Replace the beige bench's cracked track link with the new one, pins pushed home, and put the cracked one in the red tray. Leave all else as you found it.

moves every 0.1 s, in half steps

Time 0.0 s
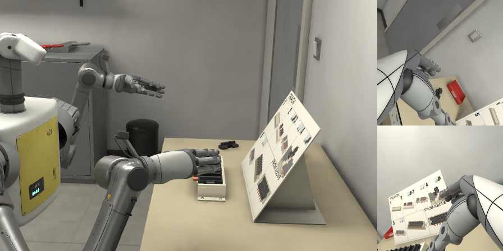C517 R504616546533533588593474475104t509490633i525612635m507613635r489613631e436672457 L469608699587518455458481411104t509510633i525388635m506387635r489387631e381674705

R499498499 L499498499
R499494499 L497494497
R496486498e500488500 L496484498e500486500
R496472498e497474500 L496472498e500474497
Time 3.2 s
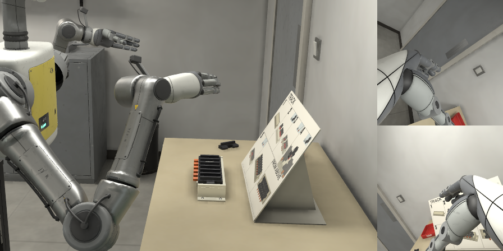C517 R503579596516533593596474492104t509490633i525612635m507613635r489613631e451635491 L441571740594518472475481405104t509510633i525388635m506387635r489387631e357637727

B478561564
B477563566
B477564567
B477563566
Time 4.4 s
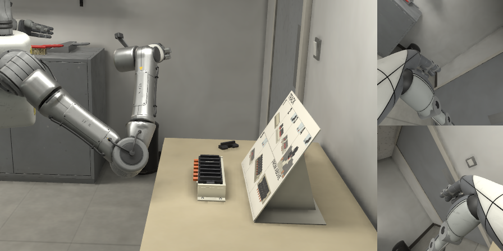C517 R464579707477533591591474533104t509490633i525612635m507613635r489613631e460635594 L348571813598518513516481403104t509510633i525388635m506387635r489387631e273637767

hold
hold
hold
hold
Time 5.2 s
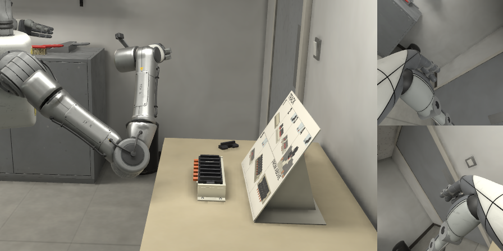C517 R464579707477533592591474533104t509490633i525612635m507613635r489613631e460635595 L348571812597518513516481403090t509510633i521388635m506420629r488411631e273637767

Li494500500m501547451r500558448
Lm501521463r503530446
Lm501506484r501506468
Lm501502493r501501492
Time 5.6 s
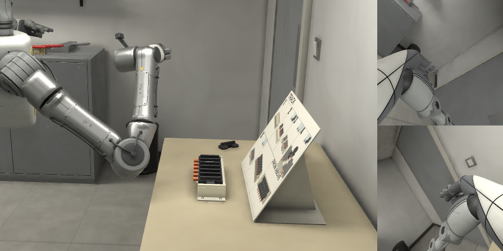C517 R464579707477533592591474533104t509490633i525612635m507613635r489613631e460635595 L348571812597518513516481403073t509510633i517388634m506453585r489456573e273637766

Lm500500495r500500497
hold
hold
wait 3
Rr499486501
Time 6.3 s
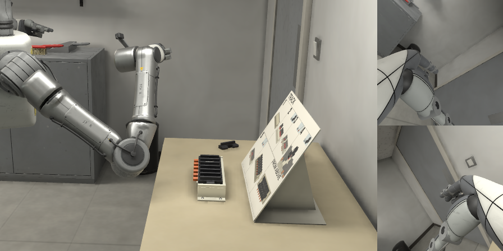C517 R464579707477533592591474533104t509490633i525612635m507613635r489613631e460635595 L348571812597518513516481403074t509510633i517388634m506453580r489456571e273637767

Rr499458493
Ri501500500r500435464
Rr501449445
Rr502475454
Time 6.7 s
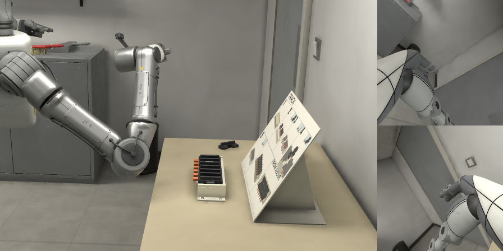C517 R464579707477533592591474533104t509490633i526612635m507613635r488547598e460635595 L348571812597518513516481403074t509510633i517388634m506453580r489456571e273637767

hold
Rr501499493
Rr500500494
hold
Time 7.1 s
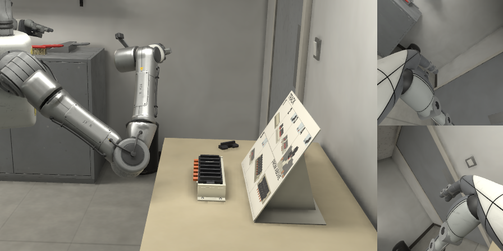C517 R464579707477533592591474533104t509490633i526612635m507613635r490543574e460635595 L348571812597518513516481403074t509510633i517388634m506453580r489456571e273637767

hold
hold
hold
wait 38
R502498493498502504500t500503501i500499501m500499500 L502498496500504497500t500497501i499505501
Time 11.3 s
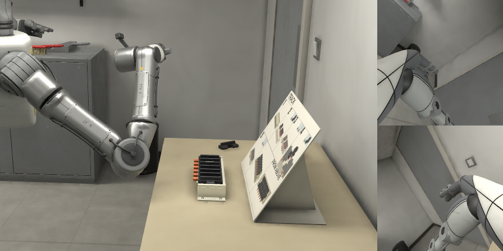C517 R464579707477533591591474532104t509490633i526612635m507613635r489543571e460635595 L348571812598518513516481403073t509510633i517388634m506453580r489456571e273637767

R503496492495504510500t501506501i500495501m500495500 L504498496499510493500t501494501i499509501
R505494490493506512500t501509501i500492501m500492500 L509498497496518487500t502491501i500511501
R505494487492508515500t502510500i500491500m500490500 L513500499494528481500t502490500i500511500
R506492483489512521500t502509499m500490500 L520502498491540473500t501491500i500510500
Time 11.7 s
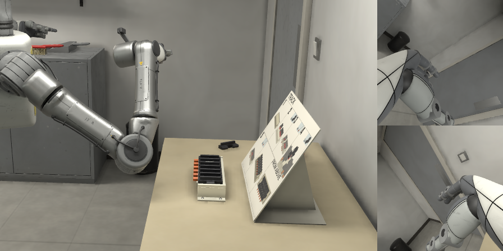C517 R466579705478535591595486529085t510501634i525600638m507603635r489543571e462632596 L351571811600507495497477403055t510499634i516402635m506453580r489456571e278642767

R511490479485514528500t501509500m500489500 L527504497490548466500t502491500i500511500
R513488476482516533500t501509500i500497499m500489500 L537502496487554460500t502491500i500511500e600556513
R515488475480518538500t502510500i500494499m500489500 L547502492484558457500t502490500i500511500e614552516
R518488472478522540500t502510500i500491500m500489500 L554502488480558456500t502490500i500511500e621548512
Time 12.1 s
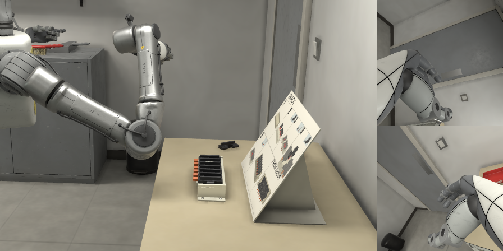C517 R469577700479541589598515516064t512513634i526595635m507589635r489543571e469622599 L360571809587475457452475416037t512488634i516416635m506453580r489456571e298653769

R516488471475524543500t502510500i500490500m500489500e539416513 L559504483479558457500t502491500i500511500e627544504
R517488468474524546500t502509500i500489500m500489500e537394487 L567504478476558457500t502491500i500511500
R518488467474526546500t501509500i500489500m500489500e532380467 L574502474473556457500t501493500i500511500
R518490467475528543500t501509500i500489500m500489500e524378458 L582500467470556459500t501492500i500505500
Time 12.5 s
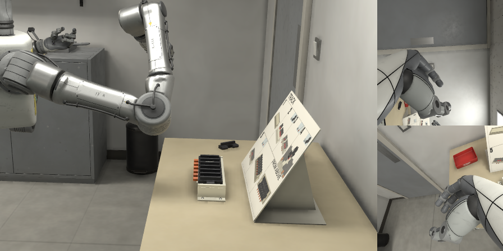C517 R473575694480551584588548492039t514524634i526582636m507575635r489543571e476602596 L373570804549442436415484450020t514477634i516429636m507453580r489456571e326662768

R518492467475530543500t501509500i500489500m500489500e515384461 L588502462469556464500t501491500i500504500
R518494467476530542500t501509500i500489500m500495500e507396466 L590504459466556469500t501496500
R517494468476530542500t501509500i500489500m500495500e501400472 L593504453464556473500t500497499i501508498m500500499r500500499
R518496469478532540500t500503500i500494500m500497500e494406476 L596504448464556479500t500499500i500501500m501500500r500501500
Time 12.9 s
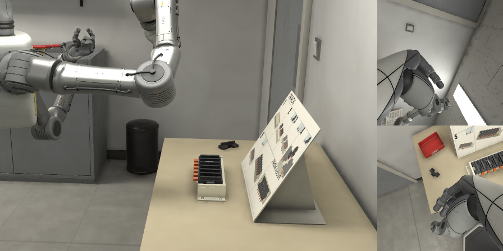C517 R478575687482559579564568463017t516535634i526568636m507567636r489543571e478578589 L392570795506418443400498492011t515471634i517434635m507453580r489456571e355666757

R519498468478534540500t500503500i500495500e492416480 L597504442464556485500t501496500m500500501
R517500468478534540500i500497499m500498499e489422483 L595506438465554492500m500500501
R518500469478534537500t500507498i499495498m500496498r500500499e488426490 L593506435468552498500i500503499e535510432
R516500471478536537500t500501500i500499500m500499500r500500501e486432494 L588508433470550506500t500493498i501509497m500500497r500499498e491514456
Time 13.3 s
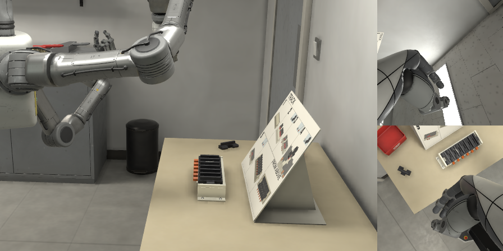C517 R482576680484567572529574439008t517538633i525563634m506563634r489543571e476561584 L412571783482407469406507532008t516468634i517434635m507453581r489457571e371667739

R515504472479538536500t500503499i500499500m500499500r500501500e486438497 L584512432476548512500t500499500i499499500m500500499r500499500e468516478
R515506472479538536500t500506498i500497499m500498499r500501498e487444501 L580514430480544516500i499496501e458516499
R518506472478540535500t500499500i500501500m500501500r500500501e490458507 L579518429484542521500m500500502r500500501e454512516
R518508472479540533500t499497501i500502501m500502501r500499501e494468511 L574520427489540527500m500500501e452506537
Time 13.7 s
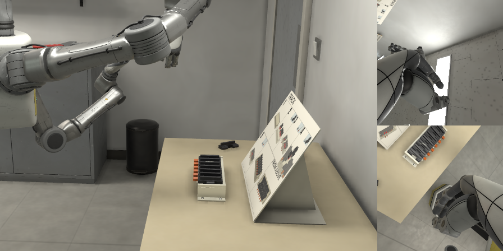C517 R486578674485574566489565425006t517540633i525563635m507563634r489544571e473549584 L431574769486402489421504561008t516467634i516432635m507453580r489456571e364670737

R518510472481542532500e500484511 L572520424495536530500e453500555
R518512472481544532500e500490511 L568522423500534533500e458492569
R515514472479542530500e500492511 L563524424506532533500e475488564
R515516472481544529500e504502510 L560526424510528534500e493484554
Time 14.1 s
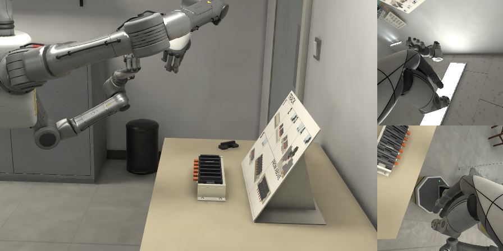C517 R490580668487579559455549425011t516537634i525565636m507564635r489543572e472545585 L445578754503400492437491577008t516467634i516432635m507453580r489456571e357669748

R518518472481546529500e507514507 L559526423515524533500e501480551
R519520471481546529500 L555526421519520535500e507476557
R518520472481546526500 L551528420524518535500
R515520472481546523500 L548528419527516532500
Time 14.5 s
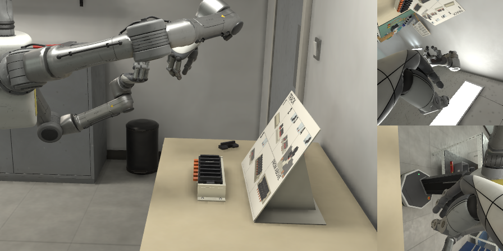C517 R495586661489586550420523444011t516537634i525565636m507564635r489543572e473548585 L460585734527407476458466584008t516467634i516432635m507453580r489456571e358665757

R514520474481548523500 L548528419529514531500
R515522472484550524500 L544530418532512531500
R516526471484550521500 L541532418534508531500
R516528471484550521500 L538532415537504528500
